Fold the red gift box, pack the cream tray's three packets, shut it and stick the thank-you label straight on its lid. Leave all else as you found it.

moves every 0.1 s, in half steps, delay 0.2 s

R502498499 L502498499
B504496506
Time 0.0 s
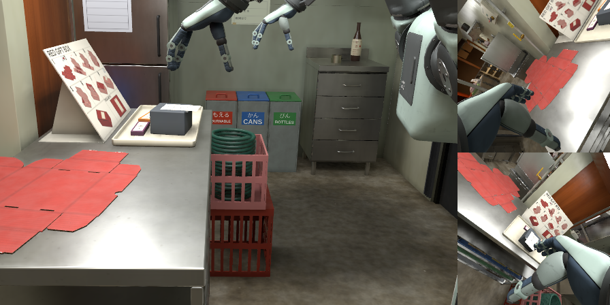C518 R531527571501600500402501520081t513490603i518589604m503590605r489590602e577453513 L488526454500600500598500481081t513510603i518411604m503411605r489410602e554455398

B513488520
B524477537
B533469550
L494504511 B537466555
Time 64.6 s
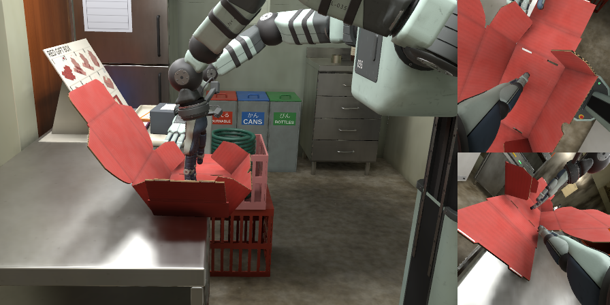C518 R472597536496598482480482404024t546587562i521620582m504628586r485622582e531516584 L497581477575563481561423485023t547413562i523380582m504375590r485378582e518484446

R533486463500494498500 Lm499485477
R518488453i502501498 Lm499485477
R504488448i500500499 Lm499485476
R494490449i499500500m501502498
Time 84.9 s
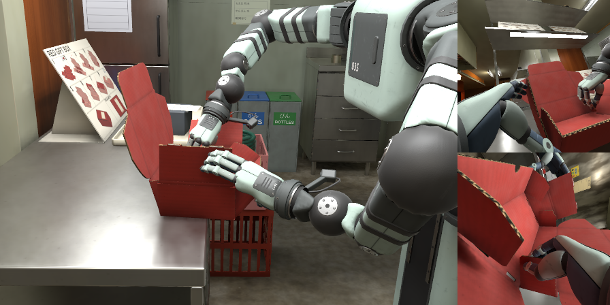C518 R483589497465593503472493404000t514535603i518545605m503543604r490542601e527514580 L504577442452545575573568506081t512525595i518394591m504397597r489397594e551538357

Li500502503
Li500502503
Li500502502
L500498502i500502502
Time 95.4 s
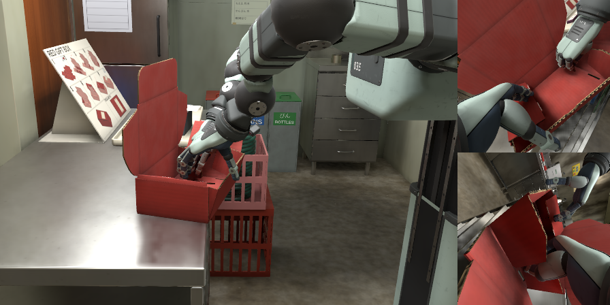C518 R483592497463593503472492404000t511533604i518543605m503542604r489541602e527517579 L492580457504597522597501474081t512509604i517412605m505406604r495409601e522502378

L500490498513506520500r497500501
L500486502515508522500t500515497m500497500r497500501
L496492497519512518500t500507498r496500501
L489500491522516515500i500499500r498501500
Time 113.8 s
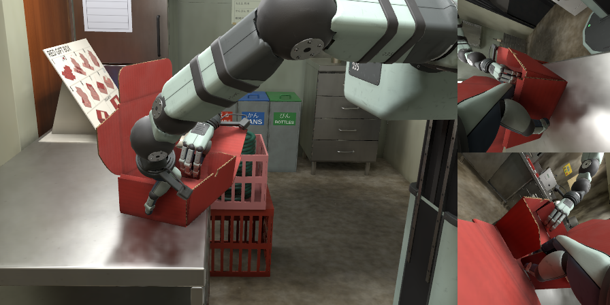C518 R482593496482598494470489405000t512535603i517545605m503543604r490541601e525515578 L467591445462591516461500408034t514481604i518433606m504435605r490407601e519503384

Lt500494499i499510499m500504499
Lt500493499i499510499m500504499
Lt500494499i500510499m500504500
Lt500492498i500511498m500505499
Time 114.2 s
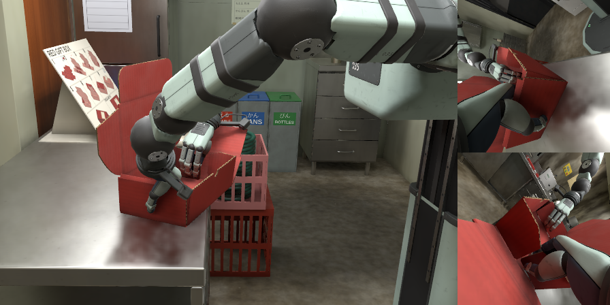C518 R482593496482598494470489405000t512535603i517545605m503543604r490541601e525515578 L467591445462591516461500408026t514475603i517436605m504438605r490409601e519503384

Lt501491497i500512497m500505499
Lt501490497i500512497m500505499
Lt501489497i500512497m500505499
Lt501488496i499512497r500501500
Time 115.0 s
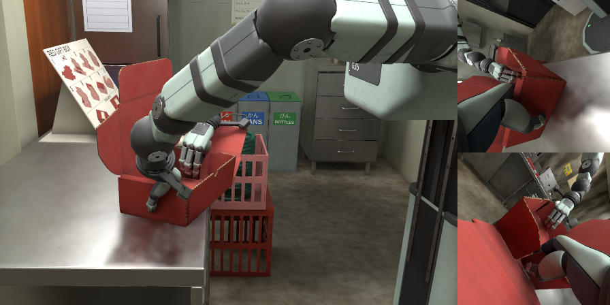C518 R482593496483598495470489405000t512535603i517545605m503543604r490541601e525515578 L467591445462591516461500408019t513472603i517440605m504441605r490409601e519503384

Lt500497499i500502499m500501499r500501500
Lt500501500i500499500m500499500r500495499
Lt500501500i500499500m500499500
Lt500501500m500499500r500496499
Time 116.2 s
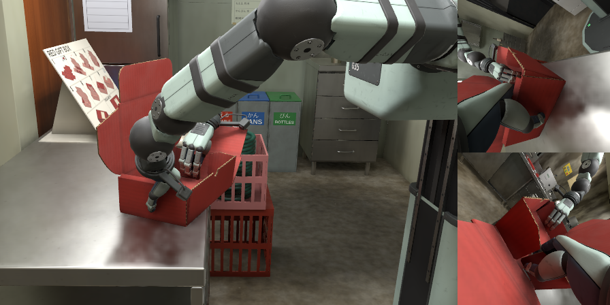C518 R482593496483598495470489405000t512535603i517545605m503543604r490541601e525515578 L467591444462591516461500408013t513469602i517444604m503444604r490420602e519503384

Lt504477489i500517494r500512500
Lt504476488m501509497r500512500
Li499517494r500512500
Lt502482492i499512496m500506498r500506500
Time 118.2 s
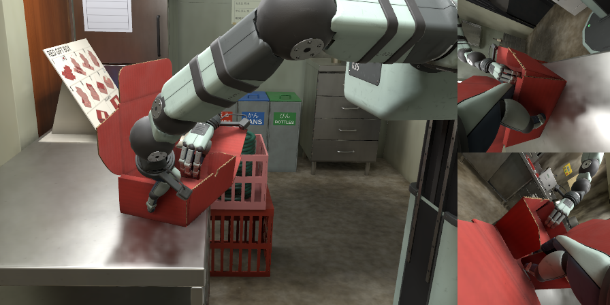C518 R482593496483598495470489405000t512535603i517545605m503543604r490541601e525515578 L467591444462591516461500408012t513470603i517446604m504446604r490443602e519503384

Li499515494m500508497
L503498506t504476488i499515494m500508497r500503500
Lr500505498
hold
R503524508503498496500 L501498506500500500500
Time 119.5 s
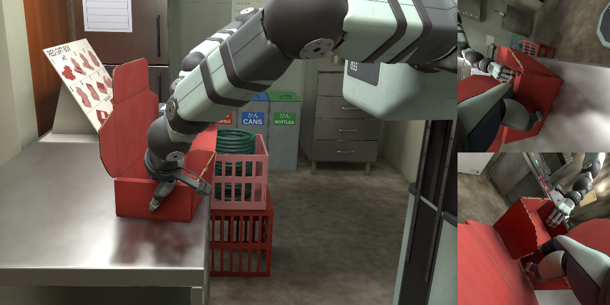C518 R468593497486599492498491400000t513535603i518545606m503543605r490541601e517512570 L467591443460591504488499401004t512466602i517450604m503449604r489449602e522502379

R480500499502488500500e480506470 L502500500502488500500
R494500499
L502498500500498500500
hold
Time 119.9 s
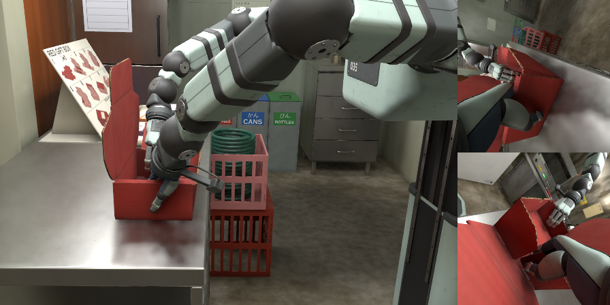C518 R461593497488599490511491401000t513535603i518545606m503543605r490541601e510512562 L467591442459591500501500400004t512466602i516450604m503450605r490449602e523502378

hold
Rt504527485i499481491r500498499 L502500500500500512500t504478489i501514494m500508495r500504499
Rt503523488i499484492m501494496 L504500499501500524500t504483492i501512495m500507496r500503499
Rt503520491i499486494m501495497r500499500 L506500501500500528500t503486494i501510496m500506497e511518480
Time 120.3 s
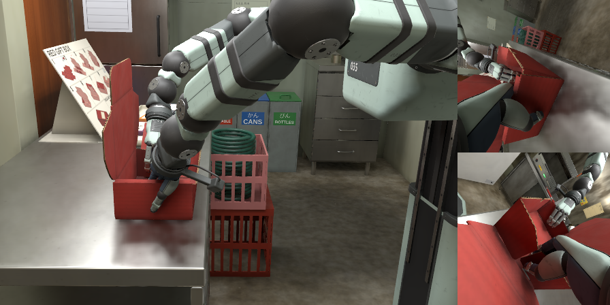C518 R461593497488599490511492401000t513535603i517545606m503543605r490541601e510512561 L467590442456590499502499400004t512466602i516450604m503450605r490449602e523502377

Rt502514494i500490496m500496498 L504502501499500526500t503488496i500508497
R502498500t501505498i501496499m500498499r500499500 L504506499500502516500t502489496i499507497m501505497
R502496500t501500500i501500500m499500500r500500499 L502508500t501489496i499506498m501504498r500502499
R502496500t501500500i501501500r500501499 L502512500t501490496
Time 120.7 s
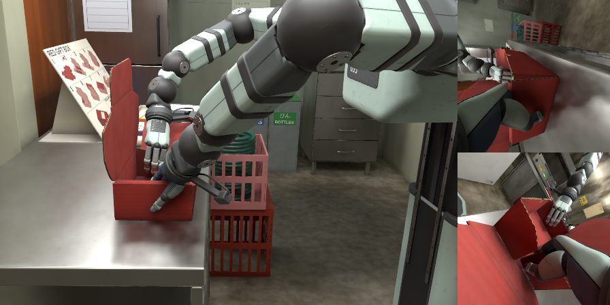C518 R461592496488599490511492401000t512534603i516546606m503544605r490541602e510513562 L467591443442582499501500400005t514468603i518450604m503450605r489450602e525505374

R500494500t500500499i500501500m500501500 L502516500500500502500i500505499m500503499r500501500
R500492500i500501500m500501500r500502500 Lt500490497
R500488500t500498500i500503500m500503500r500503500 Li500504499m500502499
R500488500t500493500i500506499m500508500r500508501
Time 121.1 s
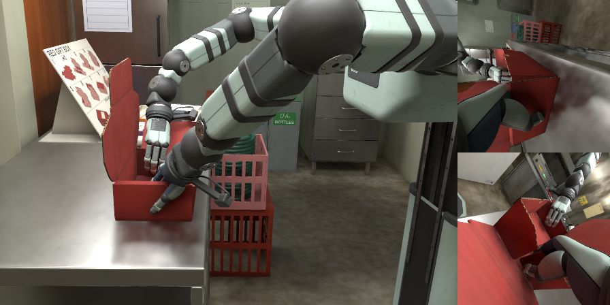C518 R461592497488599490511492401001t513532604i517547606m503545605r490542601e510512562 L467591443441581499501500400006t513469603i517451604m504450604r489450602e525505374

R502484500t500496501i500502500m500504500r500505501
R504464501t500495501i500504500m500505500r500507501
R507440505t500494501i501505500m500506500r500508500
R509430507498500500500t500491500i501509499m500510500r500511500
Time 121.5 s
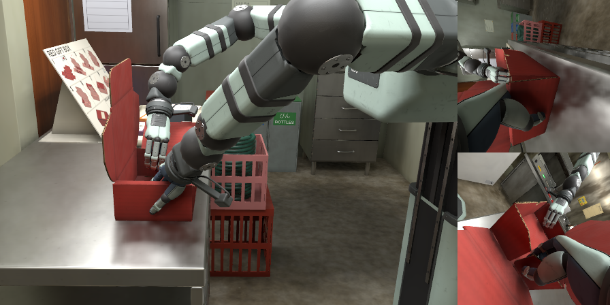C518 R461588497488599490511492401011t513527604i517551606m503550605r490549602e511511562 L467591443442581499501500400006t513469604i518451604m504450604r489450602e525506374

R512432513494500499500t500499500i501501500m500501500r500502500
R514446528484500498500t500498500i500501500m500502500r500502500 Li500503499
R514460547471502496500t500497500i500503500m500503500r500503500
R514472557465504495500t500492500i500508500m500508500r500508500
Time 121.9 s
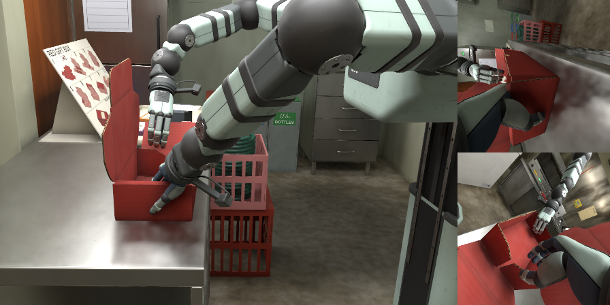C518 R463574499488598487511488401022t513521604i518557605m503556605r490557602e514504567 L467591443442581499501500400006t513469604i518451604m504450604r489450602e525506374

R514478559463504495500t500489500i500511500m500510500r500511500 Lm500501500
R514482559463504495500t500488500i500511500m500511500r500512500
R514482557463504495500t500490500i500510500m500510500r500510500
R514482559463504493500 Lt500490496m500502499
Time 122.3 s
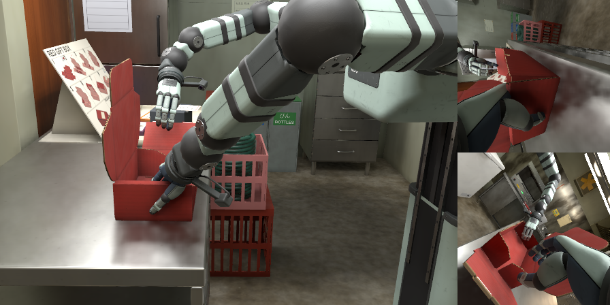C518 R466568511490592462508463407038t512514605i518565605m503564605r489565602e525507578 L467591443442581499501500400006t513469604i518451604m504450604r489450602e525506374

R513488565463504493500
R511502579469504496500
R508518592477502497500
R506538588488502498500
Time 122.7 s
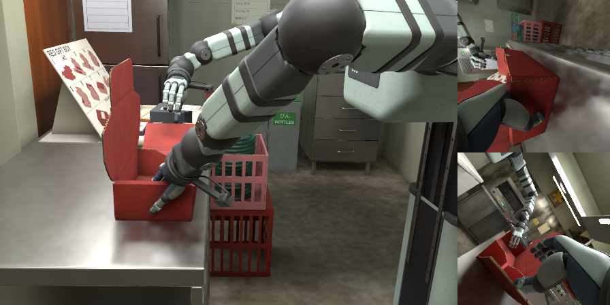C518 R469564524492579439503439421054t512506605i518573605m503572605r489573602e534513584 L467591443442581499501500400006t513469603i518451604m504450604r489450602e525506374

R502556572
R501566536500500500500
R501568506
R499544496 Lm500501500
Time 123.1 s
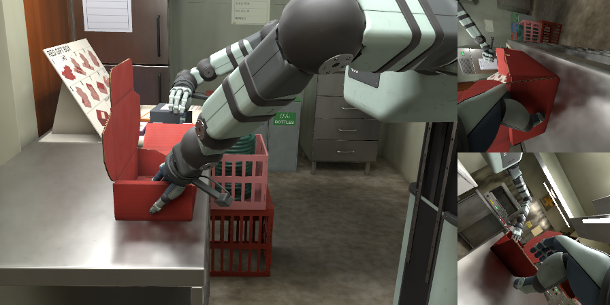C518 R470573542492574433501433426054t512506605i518573605m503573605r489573602e535520584 L467591443442581499501500400006t513469603i518451604m504450604r489450602e525506374

R499514496
L503514496
hold
hold
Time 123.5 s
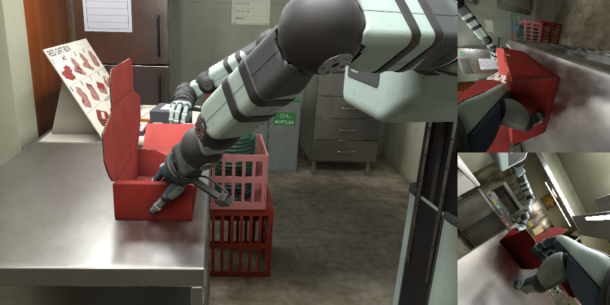C518 R470581542492574433501433426054t512506605i518573605m503573605r489573602e533526582 L467591443442581499501500400006t513469603i518451604m503450605r489450602e525506374

hold
hold
R499498496
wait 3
R505508479t500499500i500501500m500501500r500501500
R507514459r500502500
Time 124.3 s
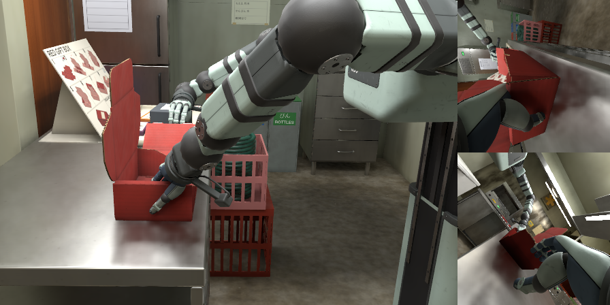C518 R469581542492574433501433426054t512506605i518573605m503573605r489573602e532526582 L467591443442581499501500400006t513469603i518451604m503450605r489450602e525506374

R505500447502502500500t500496500i500504500m500504500r500504500
R503480445506502501500t500499500i500501500m500502500r500502500
R503464449512500500500t500496500i500504500m501505500r500504500
R502460453516500500500t500498500i500502500m501502500r500502500
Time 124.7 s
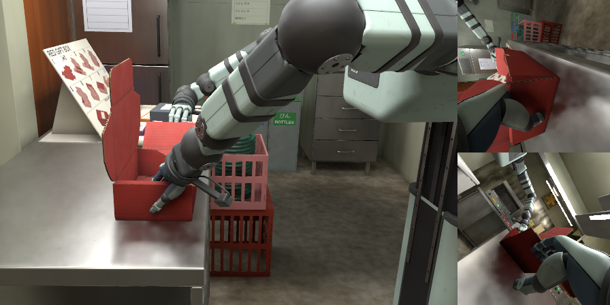C518 R470582533492574434500433425059t512504605i518575605m503575605r489576602e533526582 L467591443442581499501500400006t513469603i518451604m503450605r489450602e525506374

R502462451520500499500t500495500i500505500m500505500r500505500e501462504
R501466449522500499500e498472500
R503468445522500501500m500504500
R502472443518500502500m500503500 Li499504498m500503499
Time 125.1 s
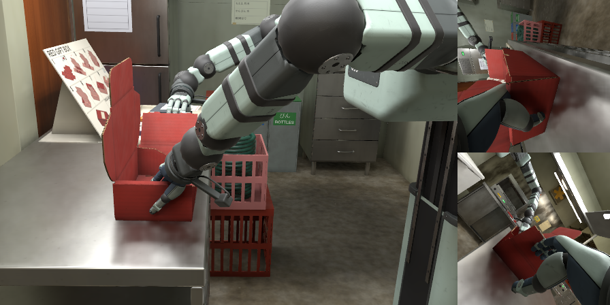C518 R470574523492582444500444417066t512500605i518579606m503578605r489579602e534517584 L467591443442581499501500400006t513469603i518451604m503450605r489450602e525505374

R501480445512500500500 Lt501489497
R502488451m500502500
R500494470 Li500504499m500502500r501502499
R500498488500500500500
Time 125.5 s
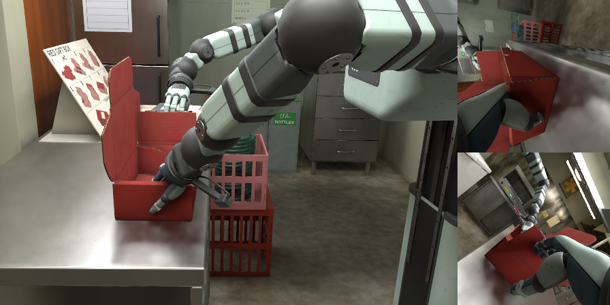C518 R471570512491588454501454411070t512498605i518580606m503581605r489581602e532512583 L467591443442581499501500400005t513469603i517451604m503451604r489450602e525505374

hold
Ri500502500m500500501 Lm500502499r500501500
R501500496m500499500 Lr499500500
R501506478498500500500m500499500
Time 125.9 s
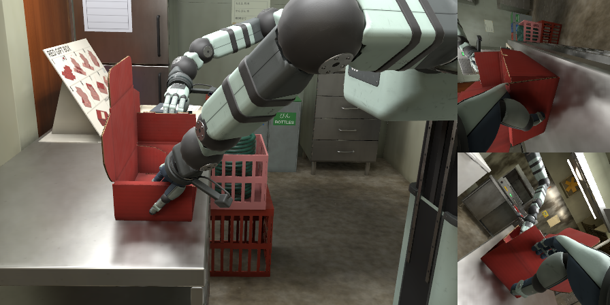C518 R471569509492588454500454411070t512498605i518580606m503582605r489581602e531512582 L467591443441581499501500400005t513469604i517451604m503451605r490451601e525505374

R500512458496500501500i499502499 Lr500501500
R502522453494500501500
R502532455
R501540464508500499500i500504499
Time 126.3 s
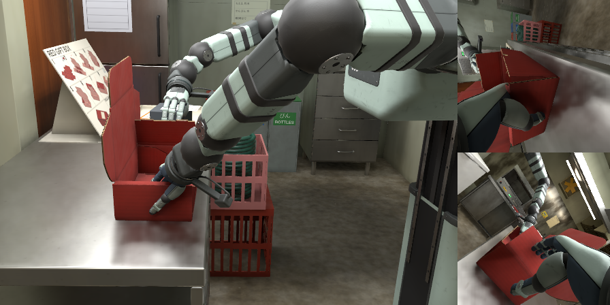C518 R471571504491587452501452412069t512498605i518579606m503581605r489581602e529513581 L467591443441581499501500400005t513469604i517451604m503451605r489451602e525505374

R500544472520500499500t500502500i501499500m500499500r500498500
R500540484530500500500t500504500i501496500m500499500r500497500 Li500503499
R499536492536500501500t501513501i500491501m500496500r500495500e477488477 Lt501488496
R499532490540500501500t501524499i500485501m500492500r500496500e472490471
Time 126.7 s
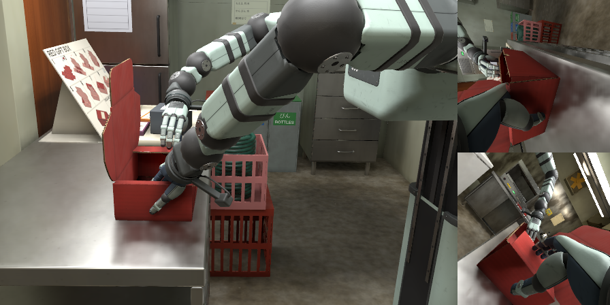C518 R471580497492591459501459409069t512499605i518581605m503580605r489580602e524516577 L467591443442581499501500400005t513469604i517451604m503451605r490451602e524505374

R498528482540500501500t501518500i500488501m500494500r500495500e463486463
R498530482538500499500t500509499i500491500m500494500r500495500e458482455
R496530488534502499500t499489499i500502499m500499500r500497500
R499520494522500501500t499487499i500504499
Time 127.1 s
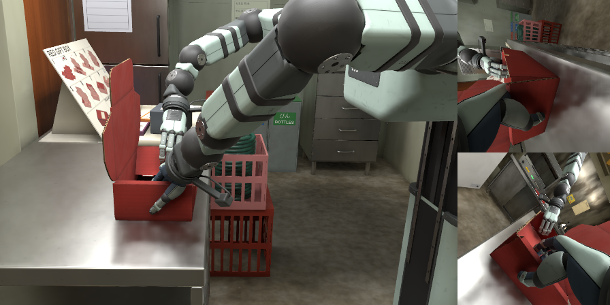C518 R470586496491599487501487401041t513518605i518569606m503573605r489575602e518513571 L467591443442581499502500400005t512469604i517451604m503451605r490451602e524505375

R502508498508500501500t499486499
Rt500495500i500502500
hold
Rt500502500m500499500
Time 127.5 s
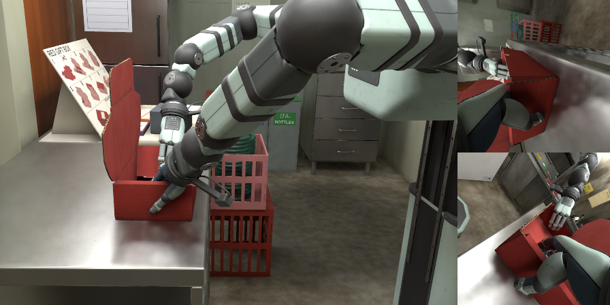C518 R470590495491600500501500400056t512505604i518573605m503573605r489573602e513511565 L467591443442581499502500400005t512469604i517451604m503451605r490451602e524505375

Rt500502500i500499500
hold
R500500500i500498500
hold
Rm500498500
Ri500498501
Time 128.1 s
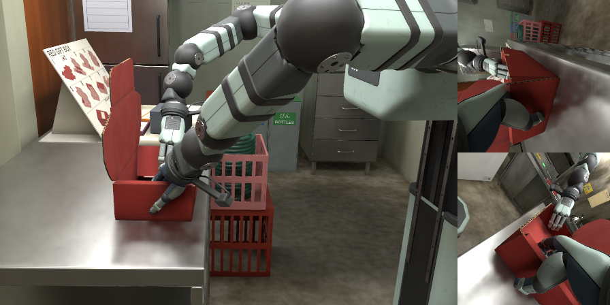C518 R470590495491600499501499400055t512506604i518574605m503573605r489573602e513511566 L467591443442581499501500400005t512469604i517451604m503451605r490451602e524505375

hold
Ri500497501
R498502500t500504500i500501500m500500501r500496500
R494502501500500502500t500508500m500501500r500493500
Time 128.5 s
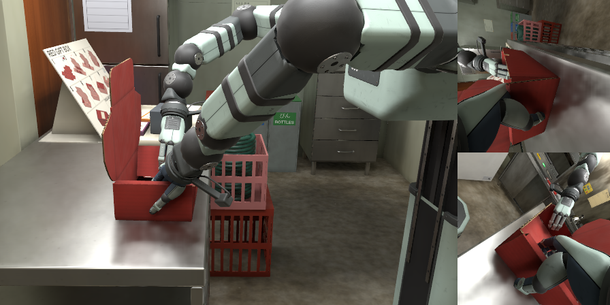C518 R470590495491600499501499400054t512506604i518573606m503572605r489573602e513511566 L467591443442581499501500400005t512469604i517451604m503451605r490451602e524505375

R492504501t500511500r500490500
R492504503500500502500t500504500i500498500m500498499r500498500
R494504503t500505500i500495500m500495500r500499500
R497502504t500503500i500494500m500495500r500499500
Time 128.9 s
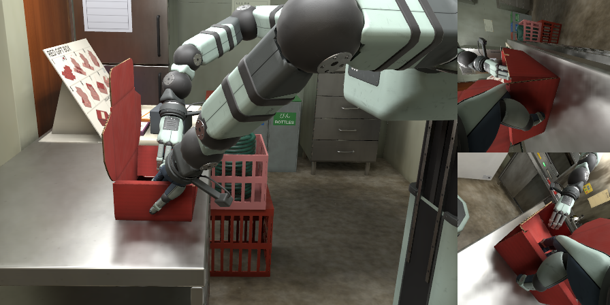C518 R469591496490600499501499400047t513514604i518574606m503573605r490567602e513511565 L467591443442581499501500400005t512469604i517451604m503451605r490451602e524505375

R499500506t500504500m500496500r500499500
R501498508t500504500i500495500m500496500r500499500 Li500502499
R501498506501500506500t500504500m500495500r500499500
R501500504500500518500t500504499i500495499 Li500503499
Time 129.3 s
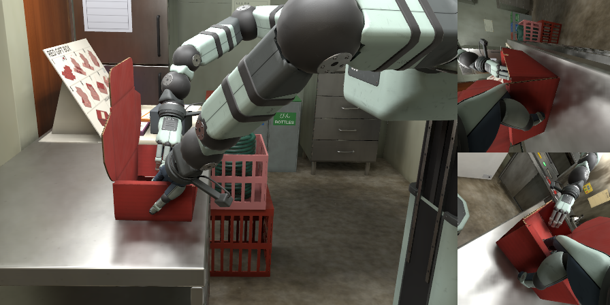C518 R468591497490599499501499400038t513518604i518569606m503568605r490567602e513511566 L467591443441581499501500400005t512469604i517451604m503451605r490451602e524505375

R502500502499500526500t500504499i500495499m500495499r500499500
R502502502500500528500t501505499i499494499m500495499r500499500 Lr500502499
R500502502500500528500t501506499i499494500m500495499r500499500
R500502502499500526500t501506499i500494500m500495500r500498500
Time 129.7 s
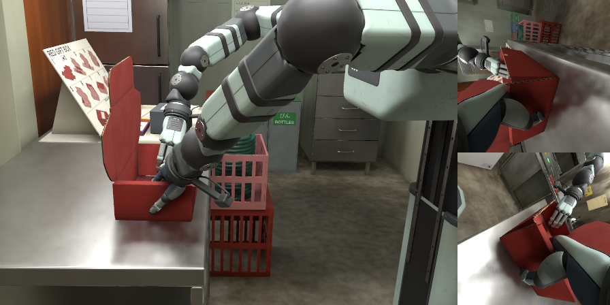C518 R468591497476597499501500400030t513522603i518566605m504564605r490566602e516511569 L467591443441581499501500400005t512468604i517451604m503451605r490451602e524505374

R502502502499502520500t500507499i500494500m500495500 Lr500501499
R502500502499502510500t500507498i500493499m500495499r500498500
Rt500508498i500493499m500495499r500498500
Rt501509497i500493498m500495499r500498500 Lr500501500
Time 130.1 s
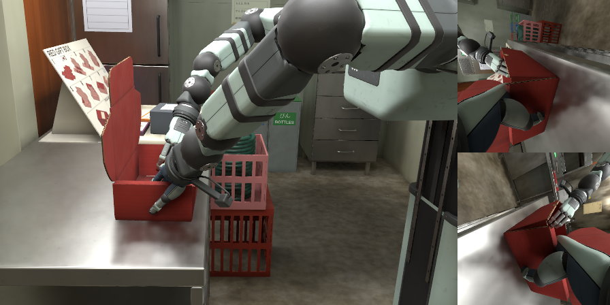C518 R467591498460592499500499400020t513528603i518560605m504559605r490564602e520513573 L467591443441581499501500400005t512468604i517451604m503451605r489451602e524505374

Rt501510497r500498500
Rt501511497i500494499m500496500r500497499
Rt501512496m500497499
Rt501514495i499494499m500496499r500497500
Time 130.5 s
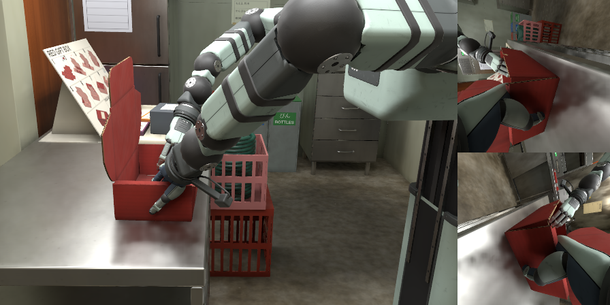C518 R467591498460592500500500400013t513530602i518555604m504555604r490562602e520513573 L467591443441581499501500400005t512468604i517451604m503451605r489450602e524505374

Rt501515494i499494498m500496499
Rt501516493i499494498m500496499r500498500
Rt502518492i500494498m500496499r500497500
Rt502518492
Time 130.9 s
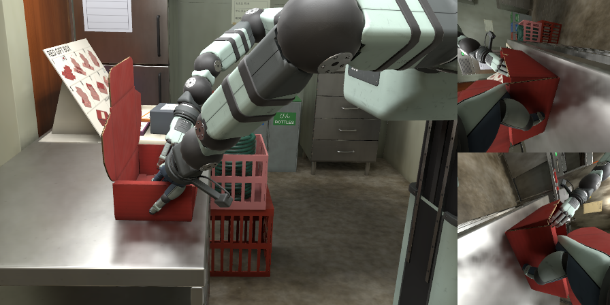C518 R467591499460592500500500400007t514532602i517551604m504552604r490559602e520513573 L467591443441581499501500400005t512469604i517451604m503451605r489450602e524505374

Rt502519492i500495499r500497500
Rt502520491i500494498m500497499r500497499
Rt501509496i500497499m500498499r500499500
Rt500499500i500500499m500500499r500502500 Li500502500
Ri500501500m500501500
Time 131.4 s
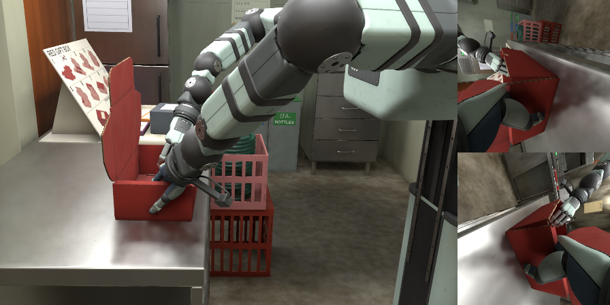C518 R467591499460592500500500400005t514533602i517550604m503551604r490554601e520513573 L467591443441581499501500400005t512469604i517451604m503451605r489450602e524505374

R501498494t500500499r500503500
Rt500501499i500501500m500501500r500503500 Li500503499
Rt500501499i500501500m500502500r500503500
Rt500500499i500502500m500503500
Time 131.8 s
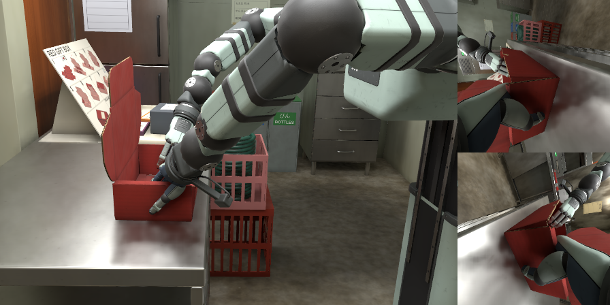C518 R467591498460592499500499400011t514528603i517552604m503552604r490557602e520513573 L467591443441581499501500400005t512468604i517451605m503451605r489450602e524505374

Rt500499500i500504501m500504501 Lt502488495
Rt499496502i500505502m500498502r500497500
Rt499496501m500498501r500496500
Rt499498501m500501500r500495501
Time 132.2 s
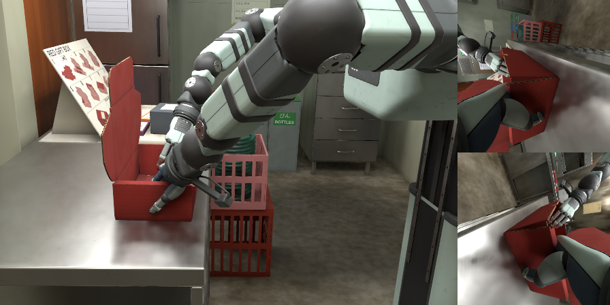C518 R467591498460592499500499400017t514527603i517556604m503556604r490560602e520513573 L467591443441581499501500400005t513468604i518451605m503450605r489450602e524505374

Rt501513496i500493498m500498498r500495500
Rt503525490i500485495m500494497
Rt504531485i500482493m500491496r500498500
Rt503526487
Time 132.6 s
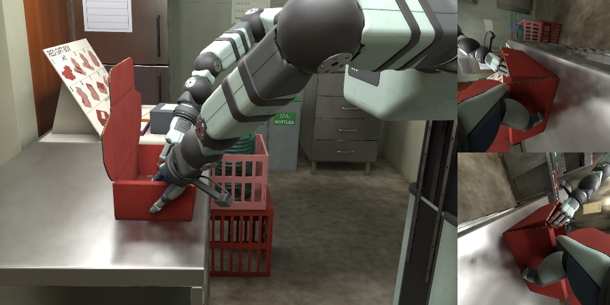C518 R467591498460592499500499400015t513528603i517556605m503555605r490554602e520513573 L467591443442581499501500400005t513468603i518451605m503450605r489450602e524505375

Rt503525487i499490496m500495498r500498500
Ri499489496m501495499r500497500
Rm501494499r500497500
Rt504525487i500488496
Rm500494498r500498500
